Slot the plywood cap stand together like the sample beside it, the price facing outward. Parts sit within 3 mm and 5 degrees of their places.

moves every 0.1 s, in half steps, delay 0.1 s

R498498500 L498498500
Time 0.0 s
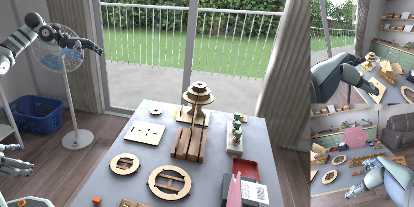C530 R409611373551559563570514430081t513490603i518589604m503590605r489590602e323542323 L434575493567553447435506424081t513510603i518411604m503411605r489410602e351559549

R498492500 L498492500
R498478498e500482500 L496480499e502480500
R498462498e502466500 L496462499e502462500
R496454501e502456500 L496454499e502454500
R496456501e502456502 L498454500e500456500
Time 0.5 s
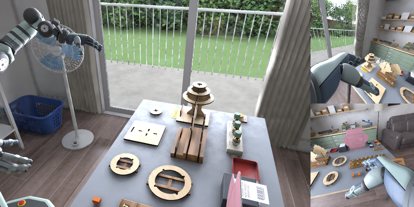C530 R409604373551559562570514430081t513490603i518589604m503590605r489590602e323536323 L434568493567553447435506424081t513510603i518411604m503411605r489410602e351552549

R498462500e506460499 L498462500e502460500
R498478500e506476499 L498478500e502476500
hold
R498500498 L498500498
hold
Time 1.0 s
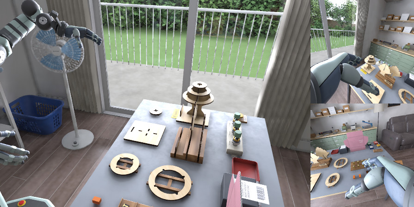C530 R409599373551559563570514430081t513490603i518589604m503590605r489590602e323530323 L434563493566553447435506424081t513510603i518411604m503411605r489410602e351547549

hold
hold
B502502500
B506507499
B512513498
B519520497
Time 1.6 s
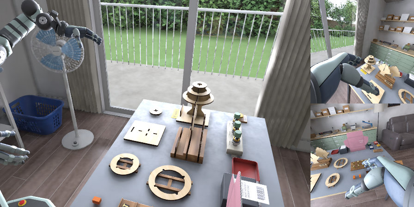C530 R410599374552558563570514430081t513490603i518589604m503590605r489590602e326530325 L435562493567553447435506424081t513510603i518411604m503411605r489410602e355547551

B525527496
B530533496
B534537495
B539542494
B542545494
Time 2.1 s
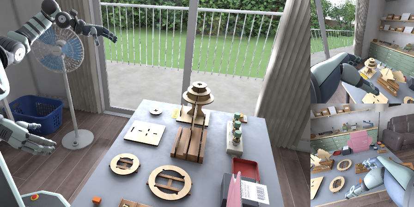C530 R428599386552559562569514428081t513490603i518589604m503590605r489590602e344530339 L455563505566553446434506425081t513510603i518411604m503411605r489410602e377547565

B544548494
B546549493
B547551493
B548552493
B546550493
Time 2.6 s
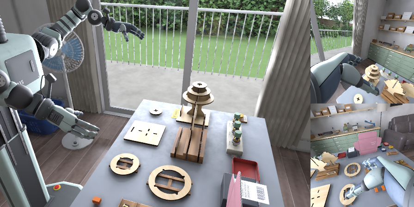C530 R456599404554559560567514427081t513490603i518589604m503590605r489590602e371530360 L486563523564553445432506427081t513510603i518411604m503411605r489410602e409547585

B546549493
B543546493
B541544494
B537540494
B532535495
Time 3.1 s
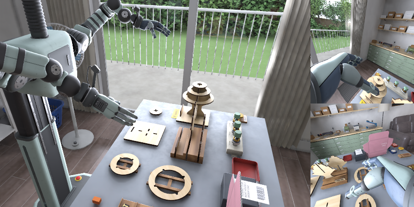C530 R484599421555559559565514425081t513490603i518589604m503590605r489590602e396530378 L517563539563553443430505428081t513510603i518411604m503411605r489410602e440547602

B526529496
B521523497
B516517498
L493496495 B510510499
hold
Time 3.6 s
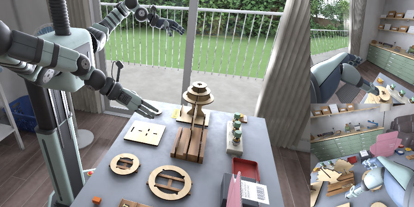C530 R498599429556559558564514424081t513490603i518589604m503590605r489590602e407531386 L532563547562553442429505429081t513510603i518411604m503411605r489410602e454546610

hold
hold
hold
hold
hold
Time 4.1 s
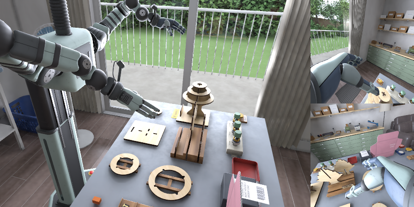C530 R497599429556559558564514424081t513490603i518589604m503590605r489590602e408530386 L532562546562553442429506429081t513510603i518411604m503411605r489410602e454547610

hold
hold
hold
R516500497494494501500t500502501i500498501m500498500r500498500 L507516476502512502500t500498501i500502501m500502500r500502500
R538504496489486504500t500505501i500495501m500494500r500495500 L523536454507524503500t500495501i500505501m500506500r500506500
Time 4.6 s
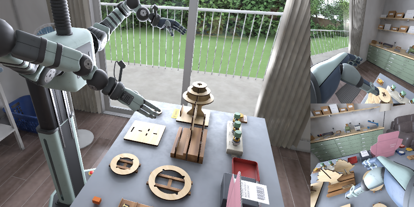C530 R498599429556559558564513425081t513490603i518589604m503590605r489590602e409530386 L532563546561553442429506430081t513510603i518411604m503411605r489410602e455547610

R558512494483480506500t500508501i500492501m500491500r500491500 L535550442509530504500t500492501i500508501m500509500r500509500e531520492
R568516494479476506500t500510500i500490500m500490500r500490500 L536554436509532504500t500490500i500510500m500510500r500510500e534518489
R567522499477474507500t500511500i500490500m500489500r500489500 L535556432509534504500t500489500i500510500m500511500r500511500
R560526502477474507500t500511500i500489500m500489500r500489500 L533554430509534504500t500489500i500511500m500511500r500511500
R553536508477474507500t500511500i500489500m500489500r500489500 L531552430509536504500t500489500i500511500m500511500r500511500
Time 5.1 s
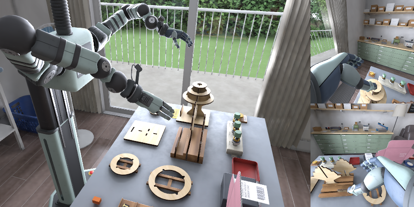C530 R515604428540573556578505438061t513503604i518576605m503576605r490576602e424530391 L542578529541561432412507454061t513497604i518424605m503424605r490424602e464550605

R549546512479474506500t500512500i500489500m500489500r500489500 L531552432509536504500t500489500i500511500m500511500r500511500
R543560520479474506500t500505500i500498500m500499500r500495500 L535554432509536504500t500490500i500504500m500502500r500505500
R535570523479476506500t501517498i500492499m500496499r500495500 L535554430509534504500t500501500m500501500r500501500
R524578528481478506500t500499500i500498500m500498500r500498500 L535554430509534504500t500501500i500502500m500502500r500502500
R513580532483480506500t500501500i500497500m500496500r500498500 L533554430509534504500t500498500m500502500
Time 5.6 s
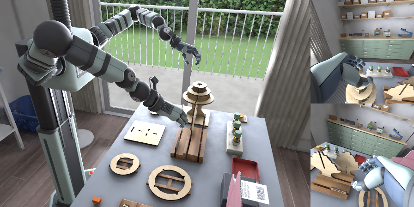C530 R526620433522585547590500457033t513519604i518563605m503566605r490565602e443537400 L551593510515569429401506485041t513487605i518434605m503433605r490434602e477549593

R509580535482482504500t500509498i500493499m500496499 L525556432509534502500t501481496i500511498m500505499
R507582535484482503500t500499500i500500501m500498500 L517560431509534502500t500499500i500501500m500501500
R507578533486486503500i500501500 L505566434509532504500t500502500m500501500
R506572529490490502500 L495568436507530505500
R505558524494494501500 L486566444507524503500
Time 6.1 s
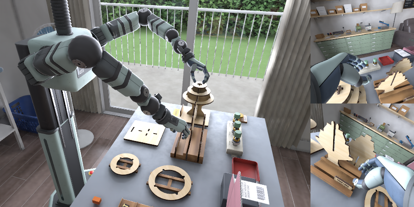C530 R529642441512592537596499472031t513518604i518561606m503562605r490563602e457549410 L556610492491575434401502516033t513483604i518438605m503437605r490436602e490553576

R502544518i500501500 L483562448504518501500
R498520509 L485546458502510502500
R496504503 L487536468
L491518484
hold
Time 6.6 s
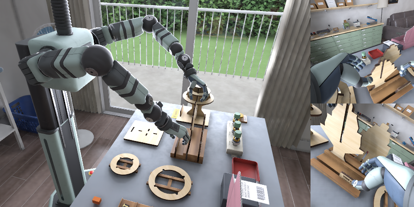C530 R530650444511593536596499473034t513516604i518562605m503562605r490563602e459553412 L553624481482577438404500528035t513484604i518437605m503437605r490436602e494559567

hold
hold
hold
R498498498 L498496498
R496498499
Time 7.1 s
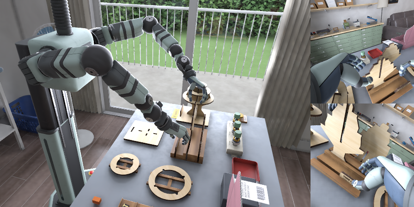C530 R530650444511593536596499473034t513516604i518562605m503562605r490563602e459553412 L553624481482577438404500528035t513484604i518437605m503437605r490436602e494559567

L496496501
hold
hold
R498498498
R498506500t500503500i500497500m500497500r500496500 L497506495t500497500i500504500m500503500r500504500
R499520504500500502500t500504500i500495500m500495500r500495500 L497518486502500498500t500496500i500505500m500505500r500505500
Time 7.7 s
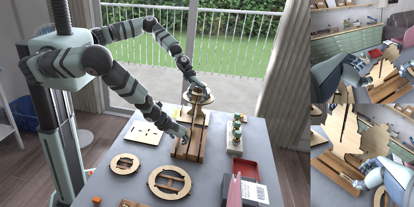C530 R530651444511593536596499473033t513517604i518562605m503562605r490563602e460553412 L552624481482577438404500528034t513484604i518438605m503437605r490437602e494559567

R500532508t500504500i500495500r500495500 L498526478i500505500r500505500
R500532508t500504500i500495500m500495500r500495500 L497530476500500498500t500496500i500506500m500505500r500505500
R500530508502502500500t500503500i500495500m500495500r500495500 L496526478i500506500m500505500r500505500
R500526510t500503500i500495500m500495500r500495500 L492524481t500497500i500506500m500505500r500505500
R500516510500500500500t500503500i500495500m500495500r500495500 L490520482t500497500i500506500m500505500r500505500
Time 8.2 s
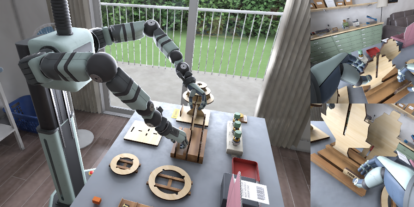C530 R531659447510592537596500473020t513522604i518554605m503554605r490555602e462560414 L552631475483577439404501528020t513479604i518447606m504445605r490445602e496563562

Rt500504500i500495500m500495500r500495500 L490522482t500497500i500506500m500505500r500505500
R498500500i500495500m500495500r500495500 L493516487t500496500i500506500m500505500r500505500
Rt500504500i500494500m500495500r500494500 Lt500496500i500506500m500505500r500505500
Rt500504500i500494500m500495500r500494500 L498500498t500496500i500506499m500505500r500505500
Rt500504500i500494500m500495500r500494500 Lt499496500m500505500r500505500
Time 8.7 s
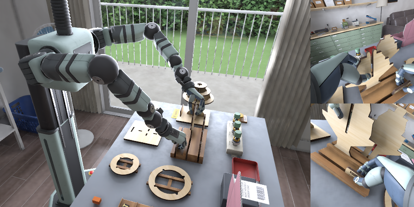C530 R531660447510593536596500473007t513527604i518546606m503547605r490547603e463561415 L551635472483577438404501528007t513474604i518455606m504452605r490453602e497565559

Rt499504500i500495500m500495500 Lt499496500m500505500r500505500
Rt500501500i500498499m500499500r500496500 Lt500497499i500502499m500501499r500505500
Rt501509497i499494497m500499498r500496499 Lt501489496i499507497m500502498r500505500
Rt502518493i499491496m500497497 Lt502481492i499511495m500503497r501504498
Rt502523490i499488495m500495497r501495498 Lt503478491i499513494m500504497r501505498
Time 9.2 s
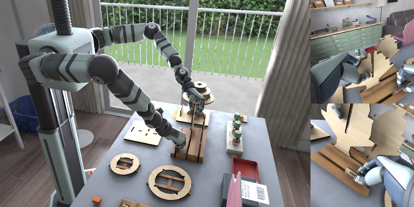C530 R531660447510593536596500473002t513529604i517543605m503544604r489543603e463561415 L551635472483577439404501528002t513471604i517457605m503456604r489457603e497565559

Lm500504498r501506497
Rt502521491i499487494m501494498 Lr501505498
R496498501i498486494r501494497
Li502513495
R496498501i496487494 L494498501
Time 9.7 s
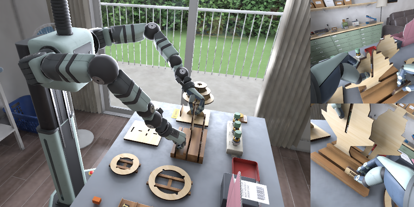C530 R531660447510593536596500473001t513530604i516543605m504543605r489542603e463561415 L551635472483577438404502528001t513471604i515458605m503457604r490457603e497565559

hold
L496498501
hold
R496498501
Rt503521491i498488494m500495497
Ri499492497
Rt502522491
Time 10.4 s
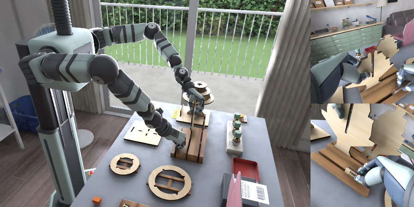C530 R531660447510593536596500473001t514529604i519542605m504543605r489542603e463561415 L551635472483577438404502528001t513471604i518458605m503457604r490457603e497565559

hold
Rt501521491i498490496
Rt500521491
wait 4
Li499508496m501502499r500505497
hold
Lt501479491
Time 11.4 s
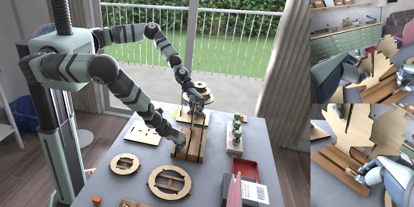C530 R531660447510593536596500473001t513530604i518544606m504544605r489543603e463561415 L551635472483577438404502528001t514471604i519458605m504457604r489457603e497565559

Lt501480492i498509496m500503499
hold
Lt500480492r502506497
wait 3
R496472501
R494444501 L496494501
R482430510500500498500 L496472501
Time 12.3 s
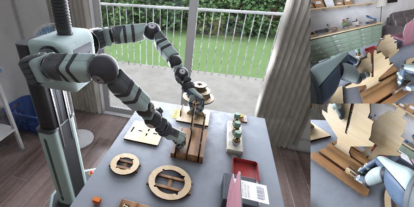C530 R531656447510593537596500473001t513530604i518544606m504544605r489543603e461556414 L551635472483577438404501528001t513470604i518457605m504456604r490457603e497565560

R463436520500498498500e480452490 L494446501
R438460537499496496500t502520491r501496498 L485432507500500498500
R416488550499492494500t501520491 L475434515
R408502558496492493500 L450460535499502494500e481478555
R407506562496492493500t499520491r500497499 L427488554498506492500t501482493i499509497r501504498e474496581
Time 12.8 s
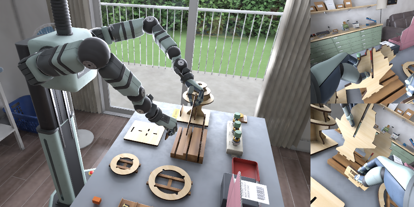C530 R516646456512592536597496477000t514531604i518545606m504543605r489540602e458547414 L547621474485577438404503528001t514470604i518456606m504457604r490459602e493556568

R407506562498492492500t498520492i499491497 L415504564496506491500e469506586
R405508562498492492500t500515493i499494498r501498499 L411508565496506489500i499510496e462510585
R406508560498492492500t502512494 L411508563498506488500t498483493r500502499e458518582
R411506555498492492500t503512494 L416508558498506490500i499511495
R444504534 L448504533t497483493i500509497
